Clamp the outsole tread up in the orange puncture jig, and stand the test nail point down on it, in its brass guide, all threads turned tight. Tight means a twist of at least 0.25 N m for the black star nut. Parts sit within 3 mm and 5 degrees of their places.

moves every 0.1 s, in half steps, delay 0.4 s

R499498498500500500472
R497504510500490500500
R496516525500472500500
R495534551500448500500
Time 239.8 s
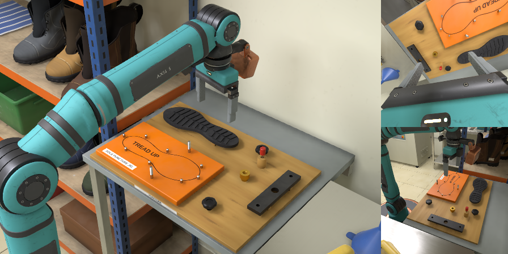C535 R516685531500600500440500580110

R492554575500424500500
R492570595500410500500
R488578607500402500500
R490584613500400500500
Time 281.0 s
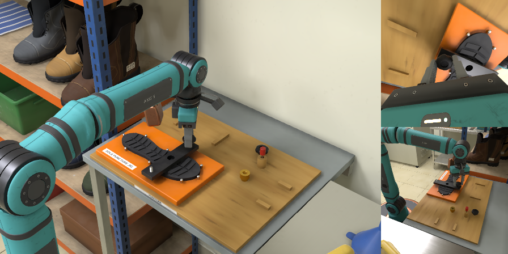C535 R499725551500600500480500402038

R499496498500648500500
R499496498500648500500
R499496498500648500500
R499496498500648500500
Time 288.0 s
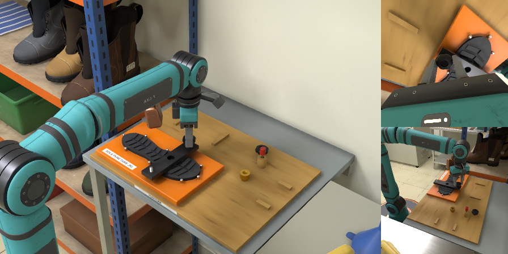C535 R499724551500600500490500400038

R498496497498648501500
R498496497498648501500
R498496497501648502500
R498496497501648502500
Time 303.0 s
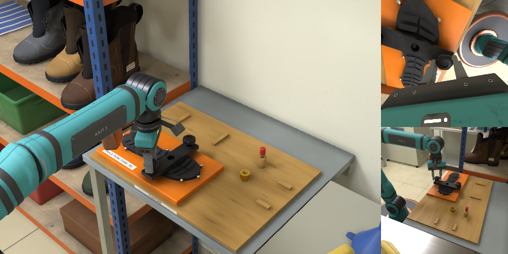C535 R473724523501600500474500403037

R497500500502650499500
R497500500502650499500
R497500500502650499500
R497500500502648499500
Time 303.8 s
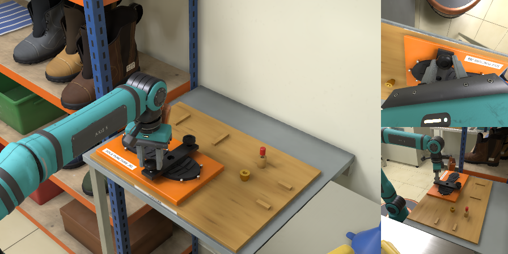C535 R473724523500600500407500536037

R497500500500648500500
R497500500500648500500
R497500500500648500500
R499500498500648500500
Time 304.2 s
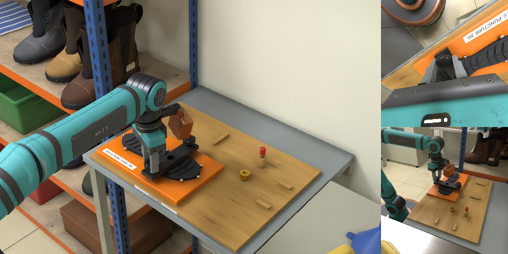C535 R473724523500600500464500593037

R499500498500648500500
R499500498500648500500
R499500498500648500500
R497500500500648500500
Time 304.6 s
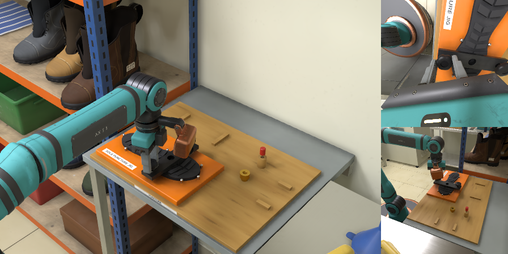C535 R473724523500600500546500589037

R497500500500640500500
R497500500500602500500
hold
R499500498500522500500
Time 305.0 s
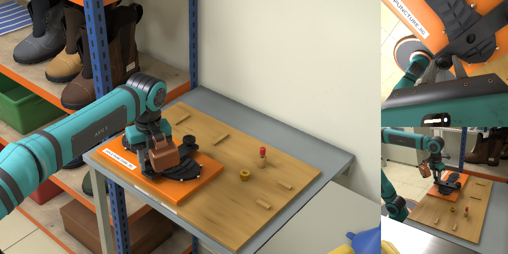C535 R473724523500600500597500526037

hold
hold
hold
R497500500500452500511
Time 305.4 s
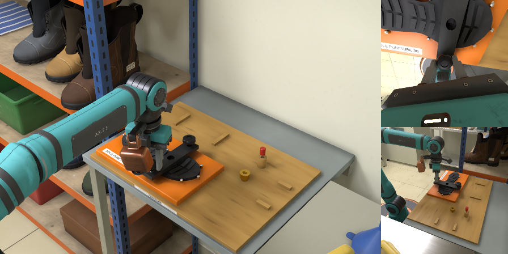C535 R473724523500600500593500464037

R497500500500406500500
R497500500500368500500
R499498498500356500500
R499496498500354500500
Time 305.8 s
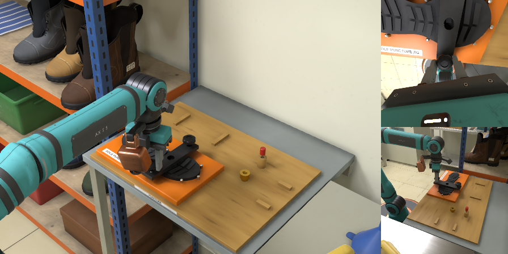C535 R473724523500600500592500461037

R499496498502352499500
R499498498502352499500
R499498498502352499500
R499498498500352500500
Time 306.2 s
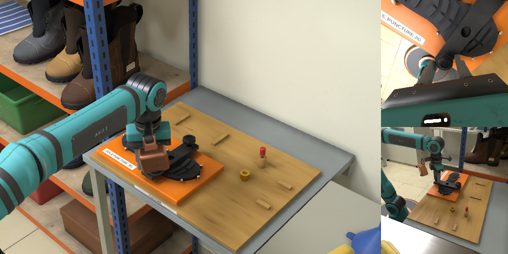C535 R473724523500600500598500520048

R499498498499352498500
R499498498500352500500
R499498498502352499500
R499498498500352500500
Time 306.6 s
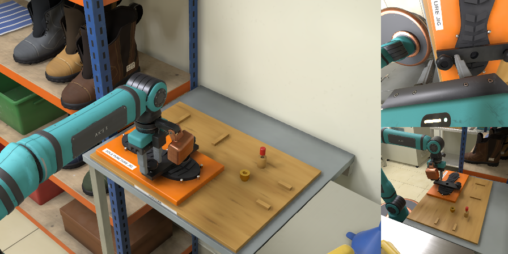C535 R473724523500600500551500586048

R499498498502352499500
R499498498500354500500
R499498498500354500500
R499498498500352500500
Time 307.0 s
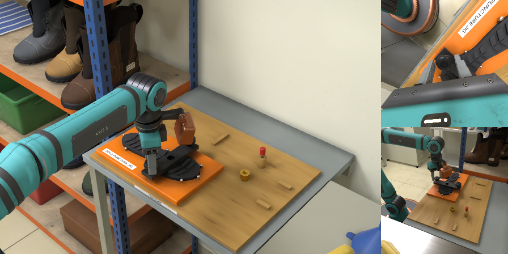C535 R473724523500600500470500595048

R499498498500352500500
R499498498500352500500
R499498498500352500500
R499498498500352500500
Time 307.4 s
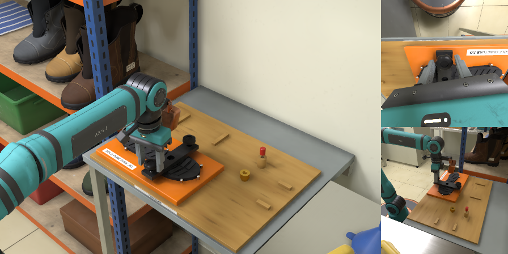C535 R473724523500600500409500542048

R499498498500352500500
R499498498500352500500
R497498500500352500500
R497498500500352500500
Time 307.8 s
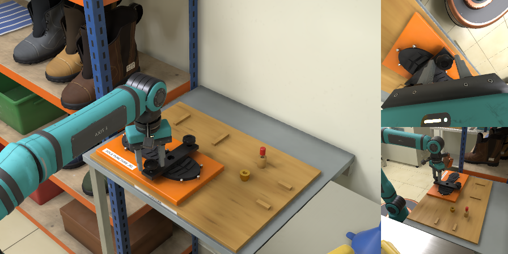C535 R473724523500600500408500461048

R499498498500352500500
R499498498499352498500
R499498498499360498500
R499498498499400498500
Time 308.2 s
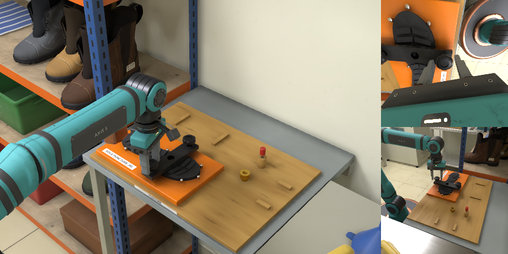C535 R473724523500600501468501405048

R499498498500452500460
R499498498500526500460
R499498498500586500460
R499498498500626500490
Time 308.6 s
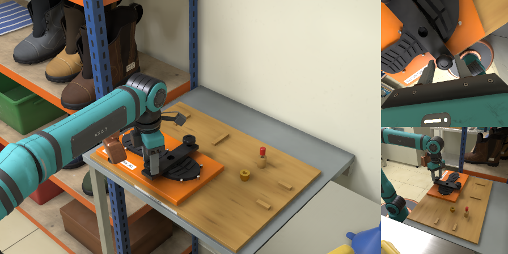C535 R473724523500600501548500412048

R499498498500642500490
R499498498500646500490
R499498498501648502500
R499498498501648502500
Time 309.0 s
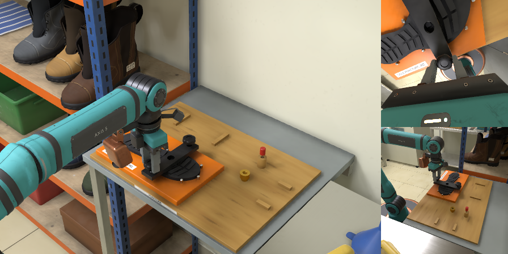C535 R473724523500600500551500414037

R499498498501648502500
R499498498500648500500
R499498498500648500500
R499498498500648500500
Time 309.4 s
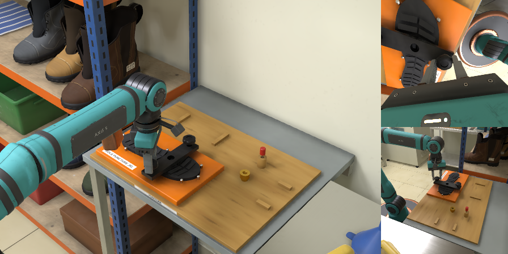C535 R473724523500600500473500404037

R499498498500648500500
R499498498500648500500
R499498498500648500500
R499498498500648500500
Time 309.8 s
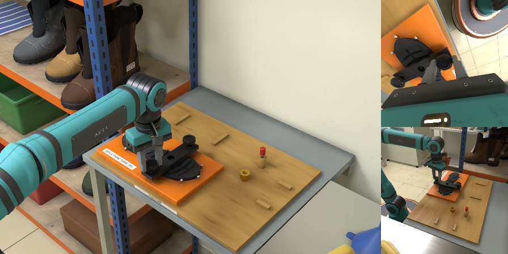C535 R473724523500600500411500455037

R498498497500648500500
R496498498500648500500
R497498500501648502500
R497498500503648500500
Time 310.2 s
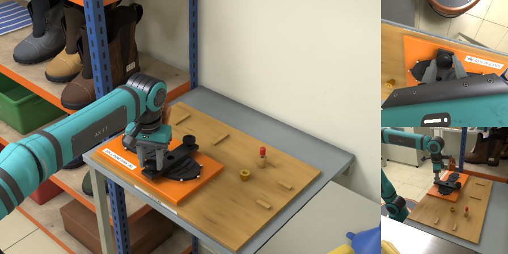C535 R473724523500600500407500536037

R497496500503648500500
R497496500502648499500
R497496500501648502500
R497496500501648502500
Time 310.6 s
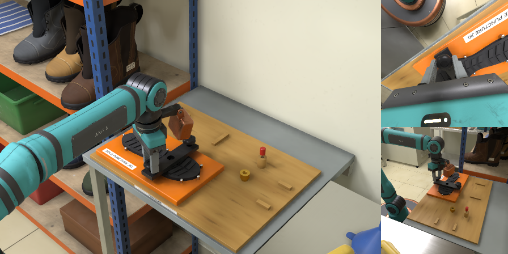C535 R473724523500600500465500594037

R497496500503648500500
R497496500502648499500
R497496500502648499500
R497496500502648499500
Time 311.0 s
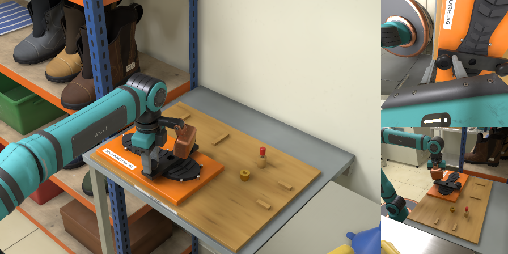C535 R473725523500600500546500589037

R497496500502640499500
R497496500502602499500
hold
R497496500500522500500
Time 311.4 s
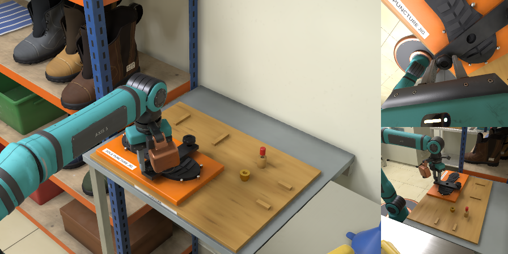C535 R473725523500600500597500525037

hold
hold
hold
R497496500500452500511
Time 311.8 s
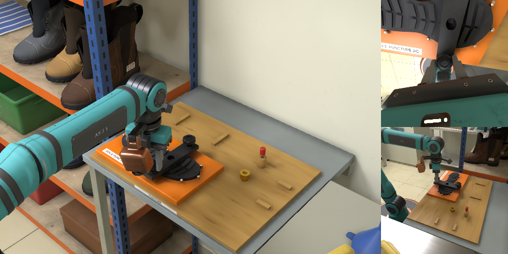C535 R473725523500600500593500463037

R497496500500406500500
R497496500500368500500
R497496500502354499500
R497496500502350499500
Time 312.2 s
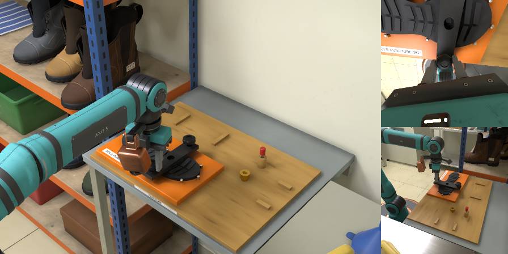C535 R473725523500600500592500460037

R497496500502350499500
R499498498499350498500
R499498498499352498500
R499498498499352498500
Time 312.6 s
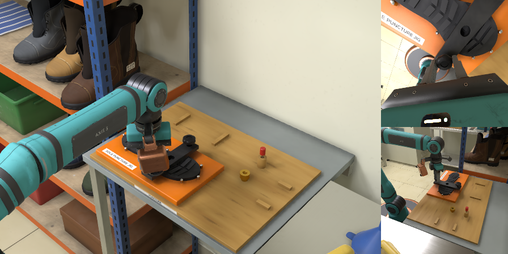C535 R473725523500600500598500518037

R499498498500352500500
R499498498500352500500
R499498498500352500500
R499498498500352500500
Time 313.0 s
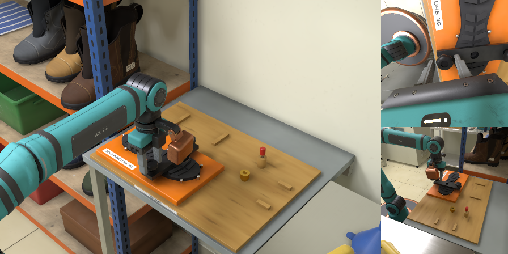C535 R473724523500600500551500586048

R499498498500352500500
R499498498500352500500
R499498498501352502500
R499498498501352502500
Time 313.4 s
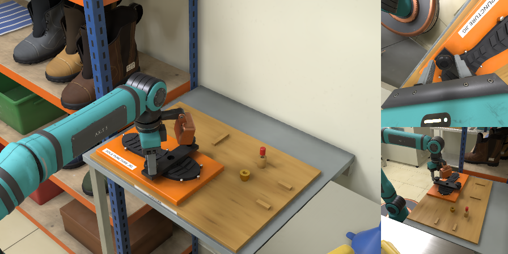C535 R473724523500600500471500596048

R499498498500352500500
R499498498500352500500
R499498498500354500500
R499498498500354500500
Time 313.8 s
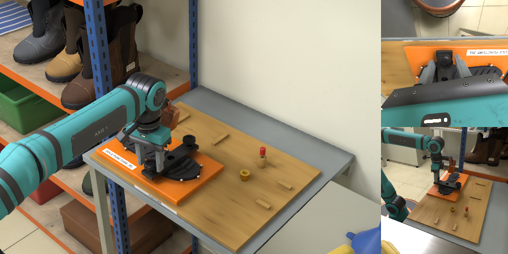C535 R473724523500600500409501542048

R499498498500352500500
R499498498500352500500
R499498498500352500500
R499498498500352500500
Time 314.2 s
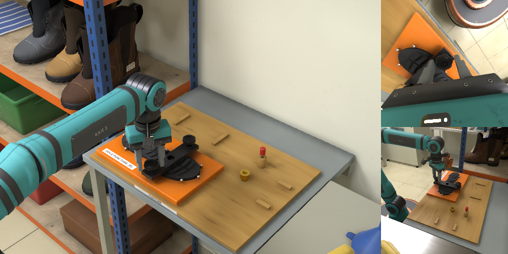C535 R473724523500600500408500461048

R499498498500352500500
R497498500500352500500
R497498500499360498500
R498498501499398498500
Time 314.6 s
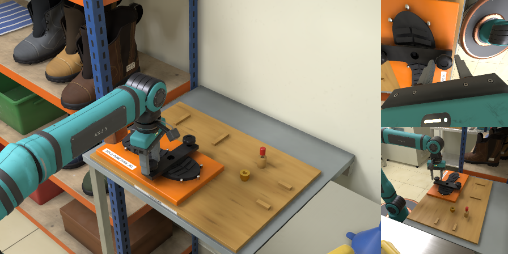C535 R473724523500600500467501405048

R499498498499452498460
R499498498500526500460
R499498498500586500460
R499498498500626500500
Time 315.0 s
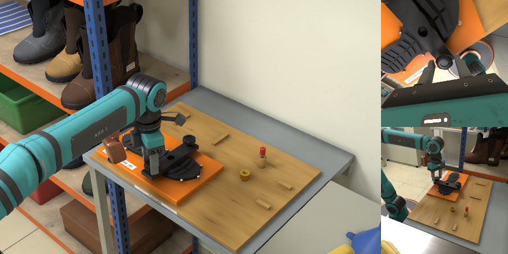C535 R473724523500600501548501412048

R499498498500642500500
R499498498501646502500
R499498498501648502500
R499498498501648502500
